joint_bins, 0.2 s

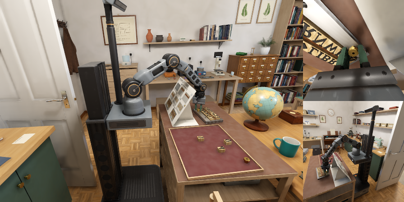R joints -18 56 79 0 45 133, 576 167 48, 0 0 -100, -91 42 0, 27. Torso joints 578. Base. Camera 153 -907 574, 3 93 -38, 100 -5 -3

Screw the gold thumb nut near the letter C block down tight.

128 128 128 128 128 139 42 128 128 128 128
